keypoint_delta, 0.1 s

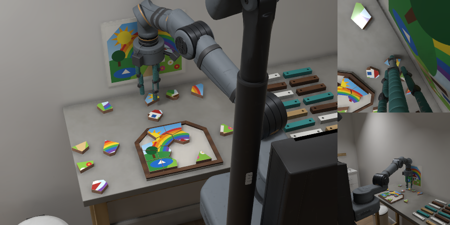R -85 1124 1451, 0 100 -1, -43 1 90, 46. Base. Camera 1947, -1 64 77, 100 2 0

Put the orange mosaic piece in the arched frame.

R500500500499500502499499502 B500500500
